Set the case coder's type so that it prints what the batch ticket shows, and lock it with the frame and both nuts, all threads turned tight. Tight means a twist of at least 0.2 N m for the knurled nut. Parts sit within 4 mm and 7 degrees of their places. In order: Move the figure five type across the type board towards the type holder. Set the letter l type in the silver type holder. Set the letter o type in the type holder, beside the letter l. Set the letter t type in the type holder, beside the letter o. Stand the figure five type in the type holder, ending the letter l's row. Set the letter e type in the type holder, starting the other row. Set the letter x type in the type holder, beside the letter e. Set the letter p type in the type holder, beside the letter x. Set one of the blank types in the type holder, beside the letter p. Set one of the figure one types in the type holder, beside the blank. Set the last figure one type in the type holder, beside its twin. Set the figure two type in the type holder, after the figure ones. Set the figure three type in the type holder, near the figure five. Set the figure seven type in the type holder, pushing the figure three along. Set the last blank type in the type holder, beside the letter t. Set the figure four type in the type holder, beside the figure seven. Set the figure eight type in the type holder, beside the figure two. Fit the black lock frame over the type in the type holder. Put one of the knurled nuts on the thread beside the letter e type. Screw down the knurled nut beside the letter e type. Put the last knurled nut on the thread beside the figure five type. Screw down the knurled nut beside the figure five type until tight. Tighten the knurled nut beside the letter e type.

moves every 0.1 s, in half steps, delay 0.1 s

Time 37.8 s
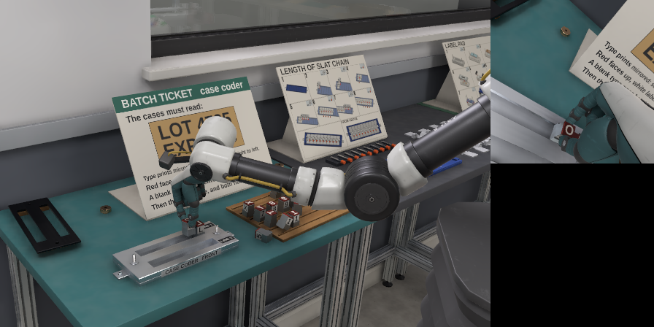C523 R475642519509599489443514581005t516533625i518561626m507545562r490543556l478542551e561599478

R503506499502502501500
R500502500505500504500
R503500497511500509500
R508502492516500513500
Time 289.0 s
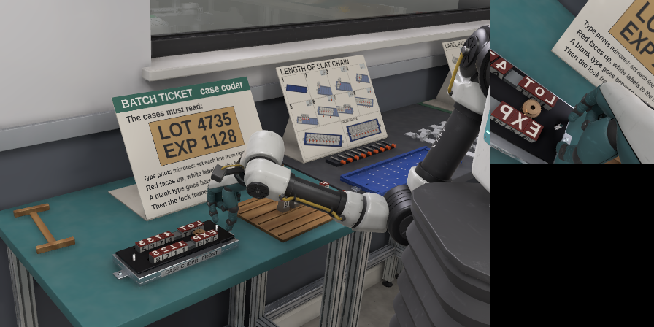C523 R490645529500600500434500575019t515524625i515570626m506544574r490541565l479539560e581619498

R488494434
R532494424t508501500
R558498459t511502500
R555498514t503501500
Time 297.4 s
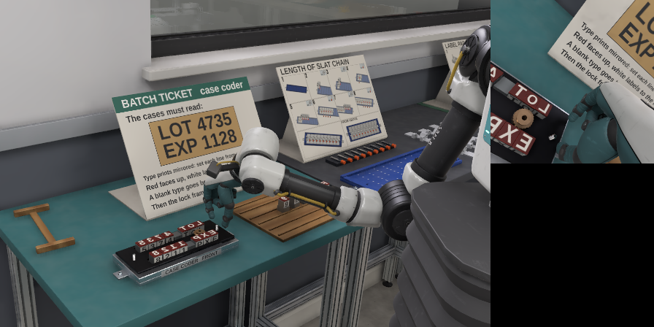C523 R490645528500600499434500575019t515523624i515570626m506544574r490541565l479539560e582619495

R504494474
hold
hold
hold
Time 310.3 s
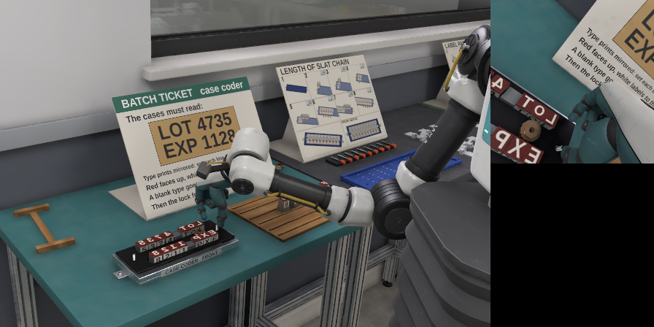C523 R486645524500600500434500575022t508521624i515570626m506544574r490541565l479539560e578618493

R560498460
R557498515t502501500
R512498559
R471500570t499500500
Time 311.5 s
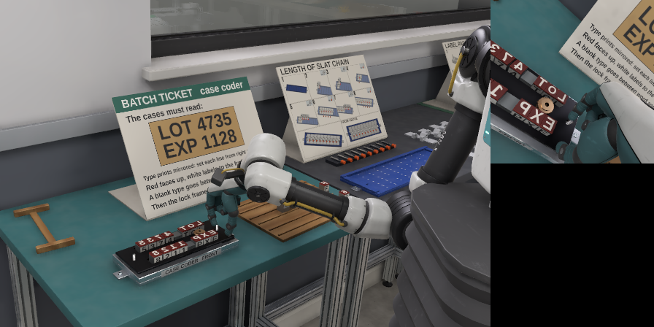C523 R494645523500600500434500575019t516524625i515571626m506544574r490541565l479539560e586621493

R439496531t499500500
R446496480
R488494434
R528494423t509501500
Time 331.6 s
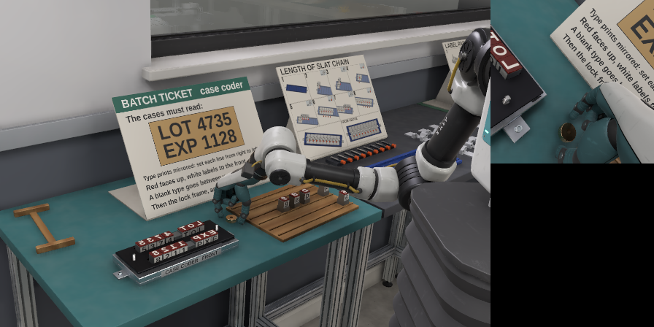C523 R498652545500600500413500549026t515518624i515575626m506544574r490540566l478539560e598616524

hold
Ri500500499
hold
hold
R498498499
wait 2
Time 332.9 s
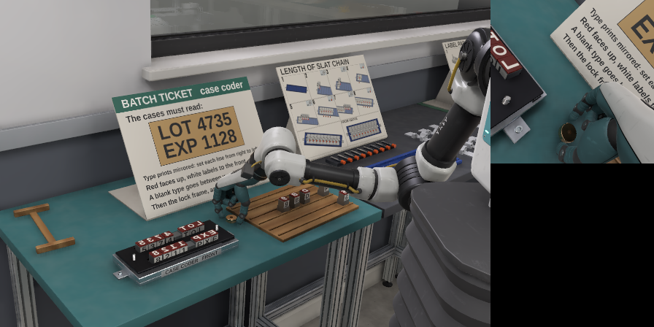C523 R497652545500600500413500549020t515523624i515571625m506544574r490540566l478539560e598616524

Rt500504500i500497500
Rt500504500i500497500
Rt500504500i500497500
Rt500505500i500497500
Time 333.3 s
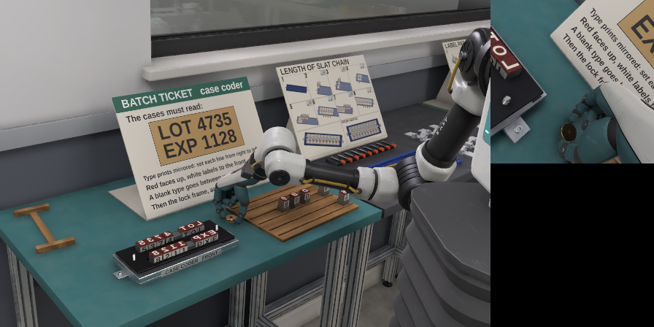C523 R497652545500600500413500549014t515527625i516568625m506544574r490540566l478539560e598616524

Rt500505500i500497500
Rt500505500i500497501
Rt500502499i500499500
Rt500507498i500494498m500500499r500500499l500500499
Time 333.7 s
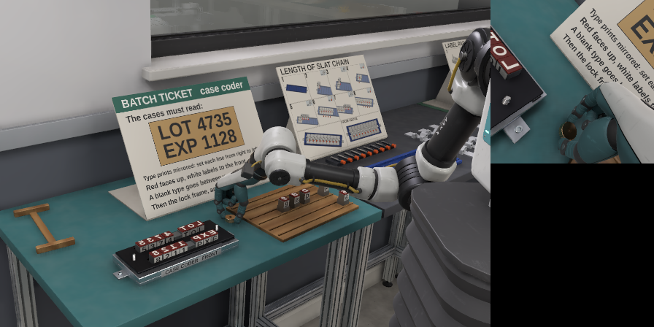C523 R497652545500600500413500549012t515529625i516566626m506544574r490540566l478539560e598616524

Rt501513496i501489496m500500497r500500497l501500497
R501492498t501514496i502487496
R502470496t501515496m500500497r500500497l501501497
R500442494t501514496m500500497r500500497l501501497
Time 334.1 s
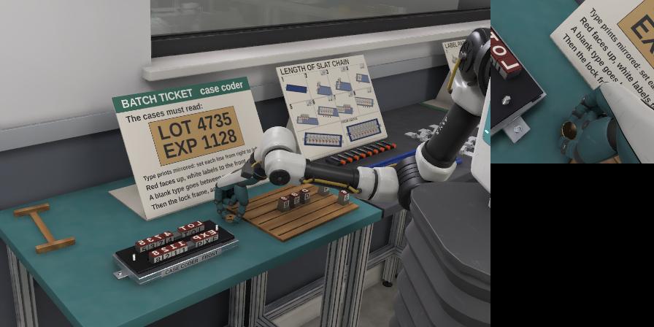C523 R498651545500600500413500549010t515530624i516565625m506544571r490540563l479539557e598616524

R495418485499506502500m500500497
R490414468500514500500i501487496m500500497r500500497l500500498
R479438435500528500500
R472468410500538500500m500500497r500501497l500500498
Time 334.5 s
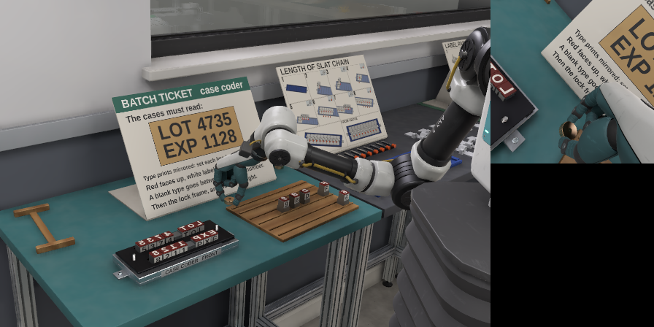C523 R496637540499600500418500557010t515530624i515565625m506544567r490540559l479540554e591617519

R470496405500540500500
R475510420501534498500m500500497r500501498l500501498
R486524446501522498500
R493526469500512500500
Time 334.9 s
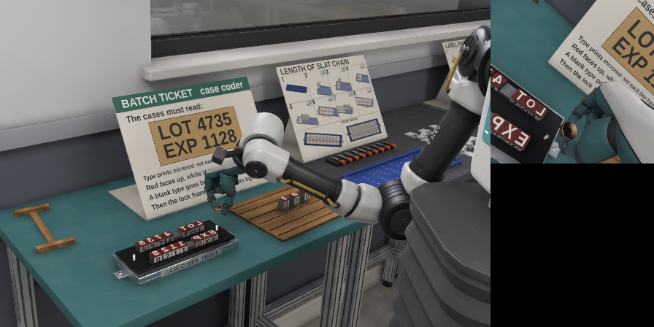C523 R490638524500600500433500574010t515530624i515565625m506544564r490541557l478541552e581619495

R498518488m500501499r500501499l500501499
R500506496500502500500
hold
hold
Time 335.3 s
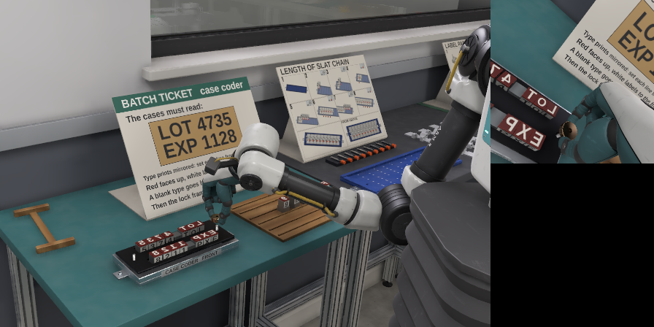C523 R490641523500600500435500576010t515530624i515565625m506545563r490542556l478542551e581619493

R502496496
hold
hold
R503496499
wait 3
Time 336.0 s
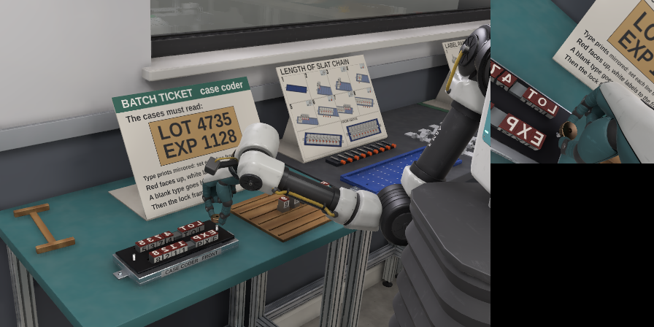C523 R490641523500600500435500576010t515530624i515565625m506545563r490542556l478542551e581619493

R502498496
R502502494
R502504494
R502506496
R501506498
R501508498
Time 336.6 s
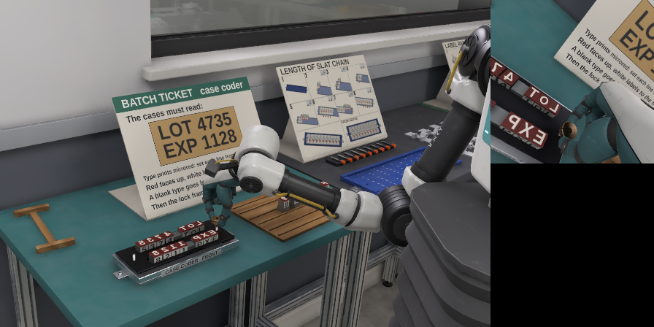C523 R490642523500600500435500576010t515530624i515565625m506545563r490542556l478542551e582619492

R501508498
R501506498
R503504499
R503504497
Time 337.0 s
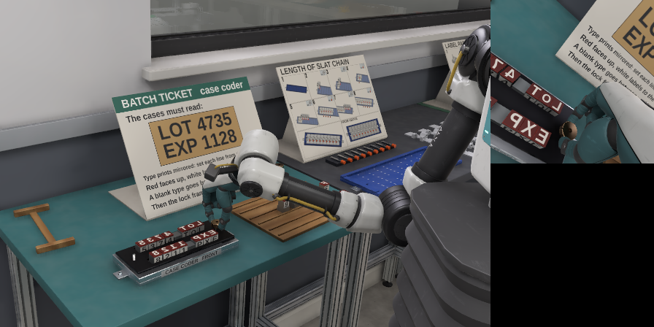C523 R490644523500600500435500576010t515530624i515565625m506545563r490542556l478542551e582620492

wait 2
R501498498t500512497i502488497r499501500
Rt500505499i501494499r500501500
Rt500499500i500501500r500499500
Rt500498500i500503500r500499500
Rt500496500i500503500
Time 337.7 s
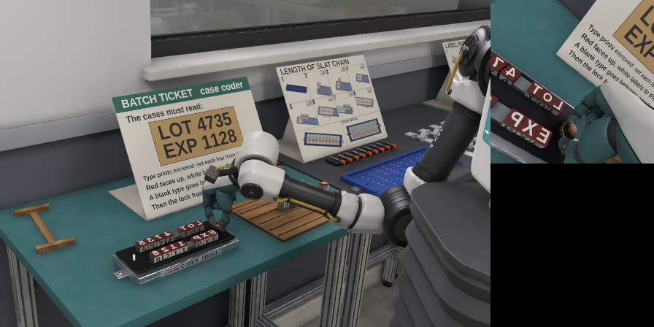C523 R490645523500600500435500576012t515529624i515567625m506545563r490542556l478542551e583620492

hold
Rt500496500m500500502r500500501l500499501
Rm500499505r500498503l501497503
Rm500498507r500499506l500499504
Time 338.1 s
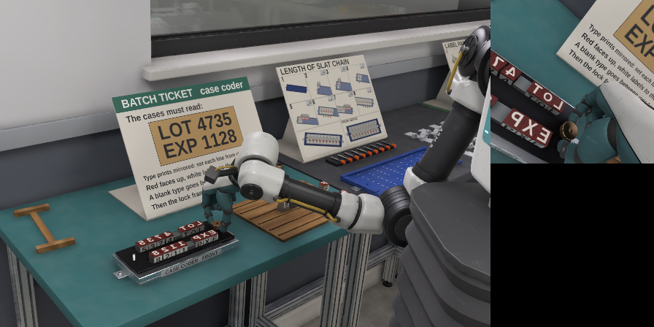C523 R490645523500600500435500576017t515525624i515569625m506545564r490542557l478541551e583620492

R503496482m500499507r500499504l500499503
R505494461i500501500m500499504l501500505
R521494470503500499500m500500502r500500502
R539496505i500496500m500500502l501500504
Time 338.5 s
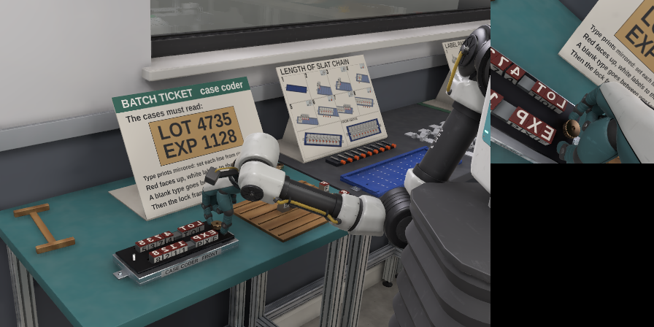C523 R491645519499600500435500576020t515524624i515575626m506543572r490540562l479539557e583620488

R525498545i500491499m500501502r500500502l500500502
R489498569i500486499r500500502
R454496544i501488498r500500502
R441496497i500499500r500500502
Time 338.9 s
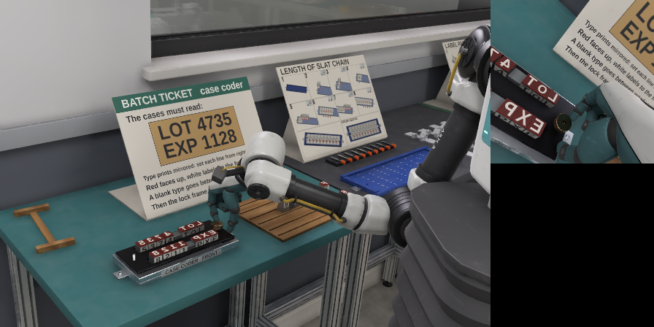C523 R492645527500600501435499576018t515524624i515569625m507544574r490540564l479539559e582619497

R471498449i500502500
R514498424t509508500
R548498448t512512499i500502500
R562498498t503503499
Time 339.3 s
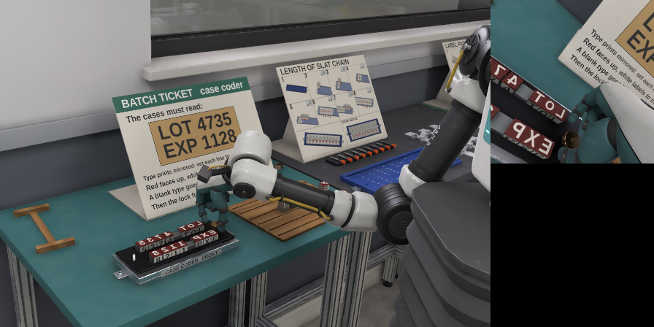C523 R489645519500600501434500576019t515523624i515569625m507544574r490540566l479539559e583620487

R531498550t499500500
R493500575i499490499
R455496546i499488499
R441494497i500497500
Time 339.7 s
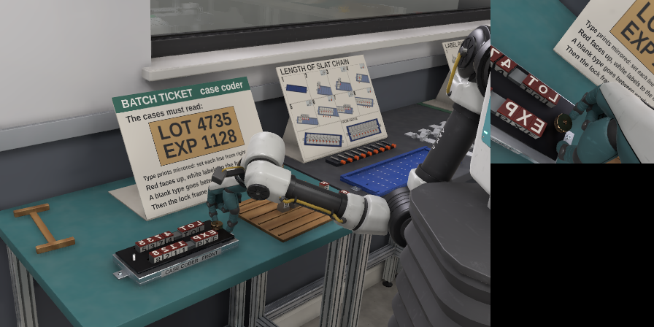C523 R492645528500600501435500576018t515524624i516570625m507544574r490540566l479539559e582619497

R470496446i499500500
R513496421t509506500i500502500
R546498448t513510500
R561500499t504503500
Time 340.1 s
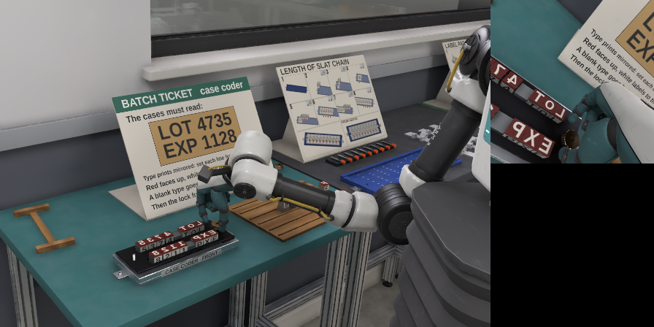C523 R489645519500600501434500576020t514522624i515570625m507544574r490540566l479539559e583620487

R531498550t500501500
R493500575t499499500i498490499
R455496546t498499500i499488499
R441496495t499499500i500497500
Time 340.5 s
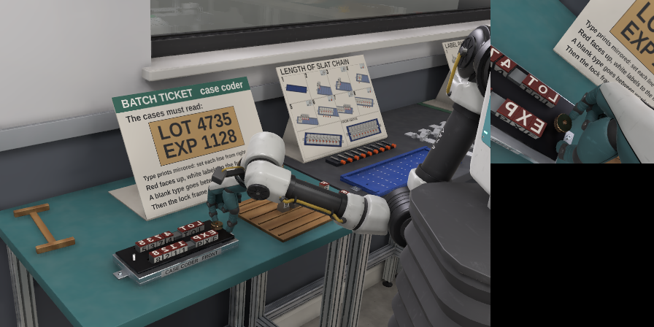C523 R492645528500600501435500576019t516524624i515571625m507544574r490540566l479539559e582619498

R471496445i500501500
R513496421t508507500i500502500
R547496450t512511500
R561500499t503504500
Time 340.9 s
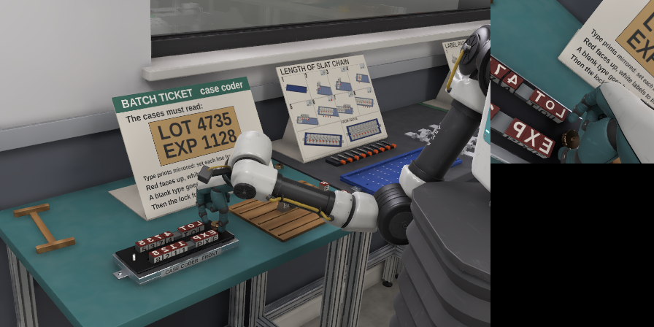C523 R489645519500600501434500576020t514522624i515570625m507544574r490540566l479539559e583620488

R531498550t500501500
R491500574t499499500i499489499
R455496546i500489499
R440496494t499499500i499498500
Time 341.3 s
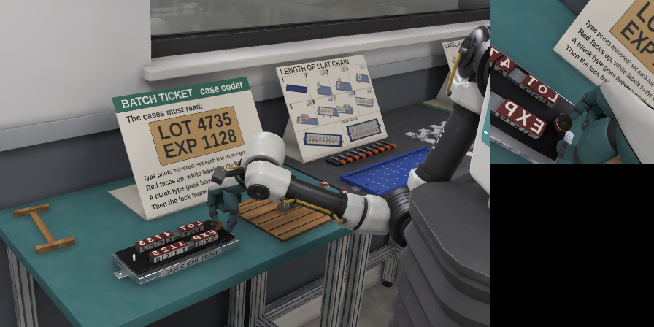C523 R492645528500600501435500576018t516524624i516570625m507544574r490540566l479539559e582619498

R471496445i499501500
R513496421t509507500
R548496448t513510500i500501500
R561500499t503503500
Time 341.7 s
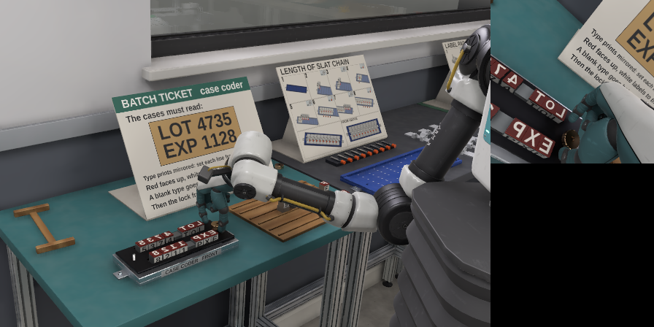C523 R489645519500600501434500576019t515523624i515570625m507544574r490540566l479539559e583620487

R531498550
R493500575t498499500i499489499
R455496546i500489499
R440496494i500497500
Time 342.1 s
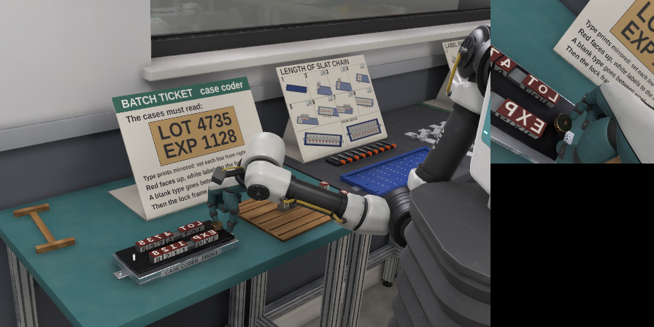C523 R492645528500600501435500576018t515524624i515570626m507544574r490540566l479539559e582619497

R470496446i500501500
R513496421t509507500
R548496448t513511500
R562500498t504504500
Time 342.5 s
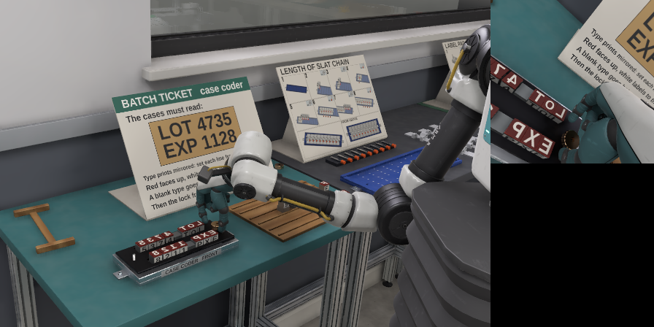C523 R489645519500600501434500576020t514523624i515570626m507544574r490540566l479539559e583620488

R533498531t499500500
R495500533i498489498
R472498514i499487498
Rt500499500i500492499
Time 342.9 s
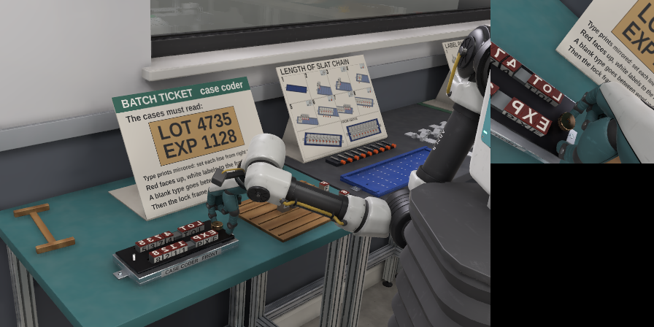C523 R492645523500600501434500576019t515524624i515571625m507544574r490540566l479539559e583620492

R493496495500500500500i500499500
Ri500502501
hold
R502498494
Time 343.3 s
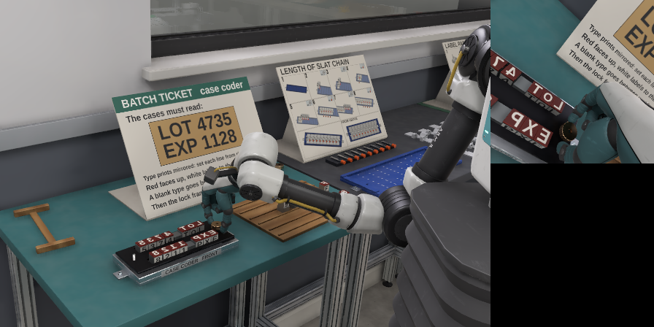C523 R490645523500600500435500576018t515523624i515569625m507544574r490540566l479539559e582620492

R505496472
R514494462499500502500
R532494485
R538498524
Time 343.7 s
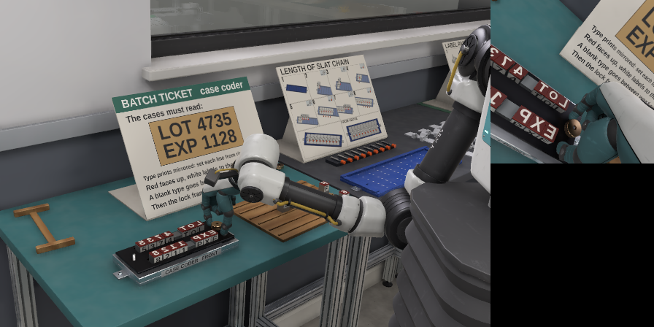C523 R491645519499600500435499576023t515523624i515577626m507544574r490540566l479539559e585620488

R508500560i500489498
R468498560i500486498
R441494523i500495499
R451496473i500501500
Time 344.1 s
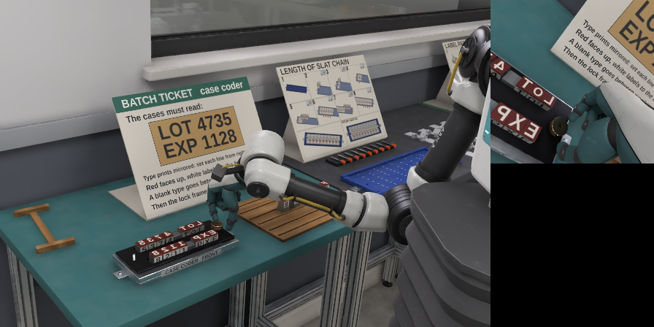C523 R490645528500600500435500576020t514521624i515568625m507544574r490540566l479539559e581619497

R494496432t504506500
R533496431t512510500
R559500473t507509500
R550498525t501502500
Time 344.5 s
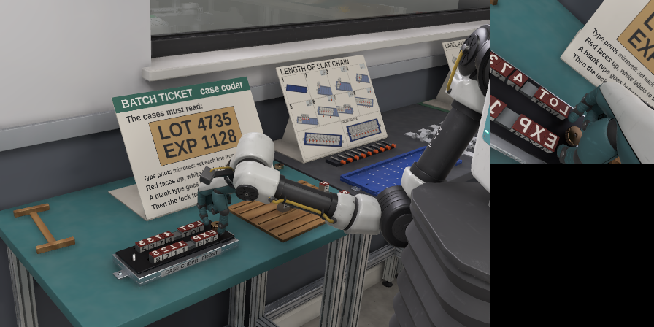C523 R490645518499600500434499575020t516524624i515573625m507544574r490540566l479539559e584620488

R512500564t499499500
R471498564i499487499
R441494521t499499500i500495500
R451496471i500499500
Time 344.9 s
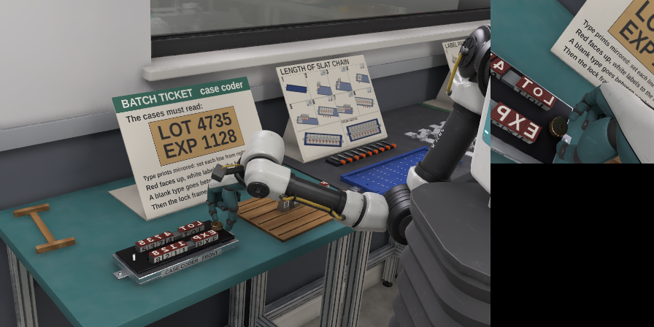C523 R490645529500600500434500576020t514522625i515569625m507544574r490540566l479539559e581619498

R494496430i500501500
R532496429t513509500
R557498472
R548498526t502502500
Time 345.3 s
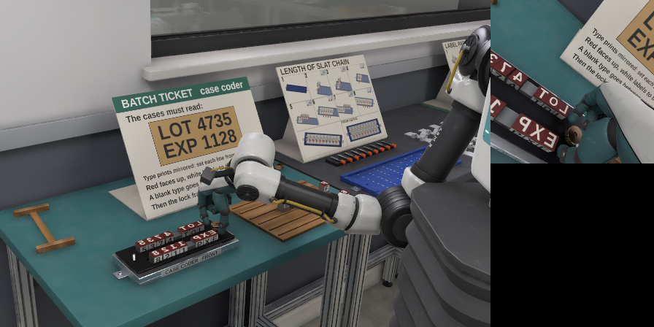C523 R490645518499600500434499575020t516524624i515574626m507544574r490540566l479539559e584620488

R512500566t499499500
R473500565i499487499
R443494522i500495500
R452496469i500499500
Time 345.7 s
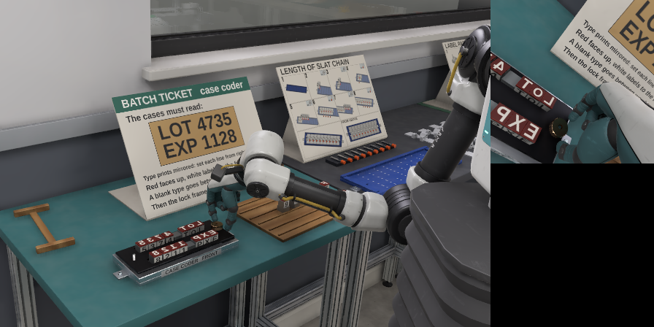C523 R490645529500600500434500576020t514522624i515569625m507544574r490540566l479539559e581619498

R492494430t504505500i500501500
R532496429t512509501
R558500474t507507500
R550498525t501502500
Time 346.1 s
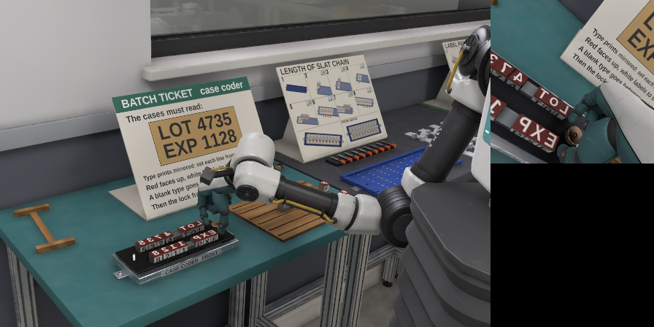C523 R490645518499600500434499575020t515524625i515573626m507544574r490540566l479539559e584620488

R512500566t499499500
R471500564i499487499
R443494522i499495499
R452496469i500499500
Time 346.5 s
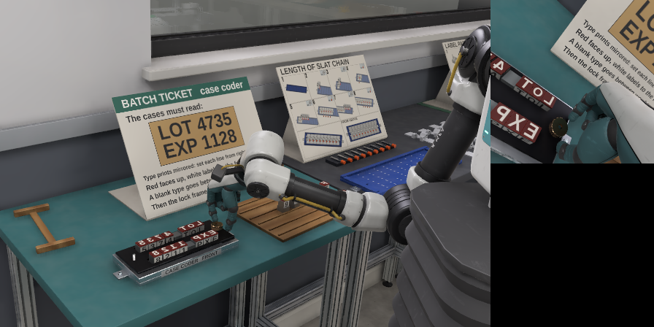C523 R490645529500600500434500576020t514522625i515569625m507544574r490540566l479539559e581619498

R492496430t504505499i500501500
R532496429t512509500
R559498473t508508499i500501500
R549498527t502502500
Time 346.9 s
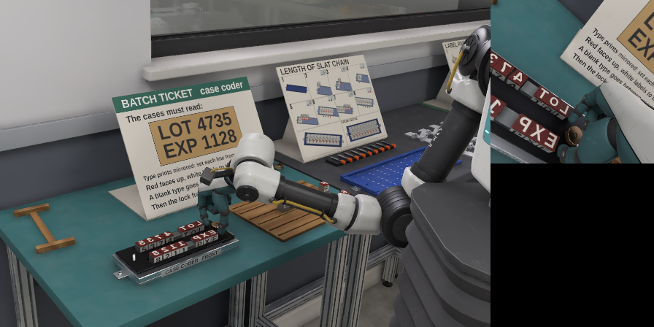C523 R490645518499600500434499575020t515524624i515573626m507544574r490540566l479539559e584620488

R512500566t499499500i499492499
R471500564i499487498
R441494521i500495499
R451496471i500499500
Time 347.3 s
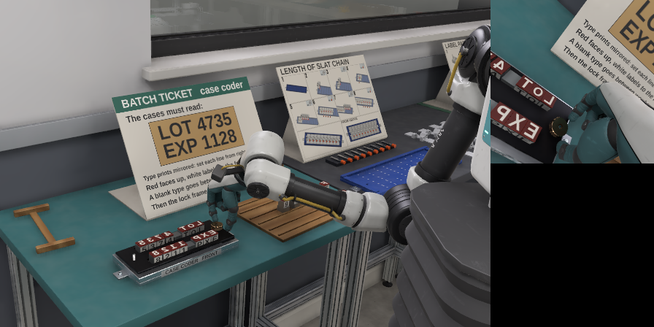C523 R490646529500600500434500576020t514522624i515569625m507544574r490540566l479539559e581619498

R494494430i500501501
R532496429t513509501
R557500472t508508500i500501500
R550498525t501502500
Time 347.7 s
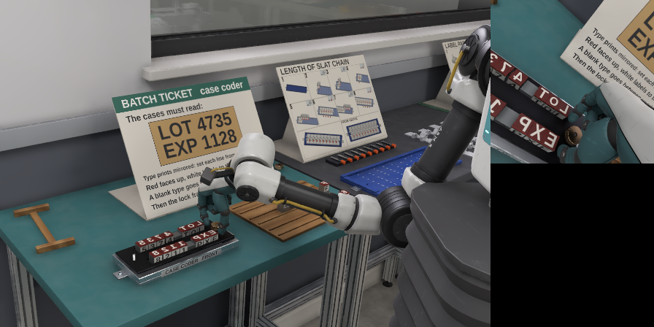C523 R490645518499600500434499575020t516524625i515573626m507544574r490540566l479539559e584620488

R512500566t499499500i499493499
R478500562i499487499
R470496516t499499500
R485496468i499499500
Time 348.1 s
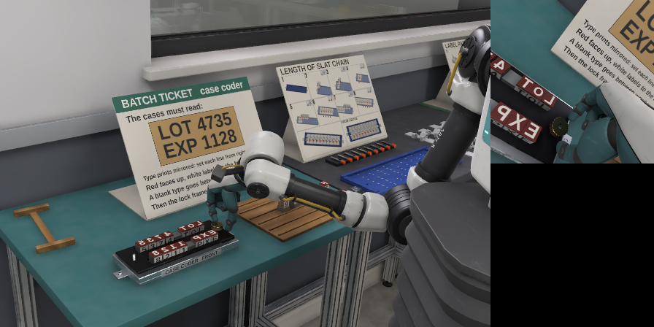C523 R491646528499600500434500576019t515523625i515569626m507544574r490540566l479539559e583619497

R498496458i499501500
hold
Ri500501500
hold
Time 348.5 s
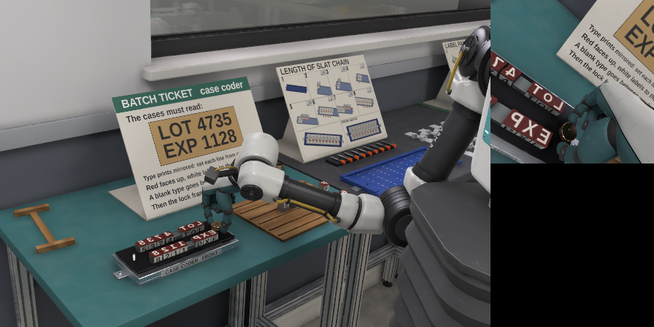C523 R490645522499600500435499576019t515523624i515569626m507544574r490540566l479539559e583620493

hold
hold
R505494472
R511494453501500498500
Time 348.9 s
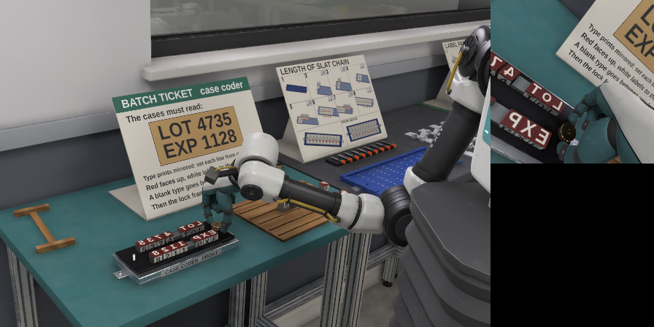C523 R490645523499600500435500576019t515523624i515570626m507544574r490540566l479539559e583620492

R529494473
R541496517
R516498556i500489499
R477498566i500485498
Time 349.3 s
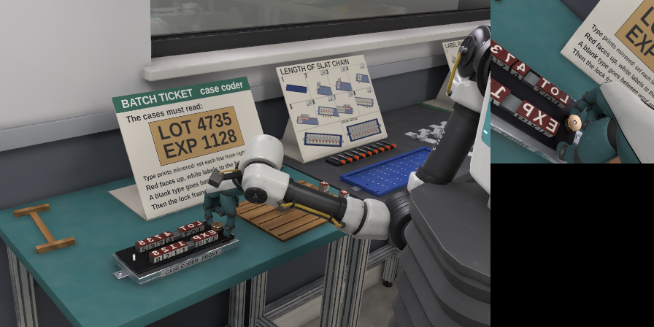C523 R494645521500600501434500575024t515523624i515579626m507544574r490540566l479539559e586621493

R446496532
R447498482i500499500
R485496437i500502501
R526496426t511508500
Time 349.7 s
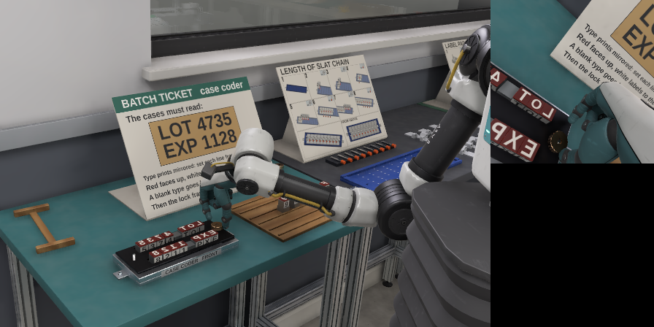C523 R487645526501600500434501576026t505515624i515568625m507544574r490540566l479539559e579618493

R557498463t509509499i500501500
R557498515t502502500
R518500560t499500500
R479500571i499487498
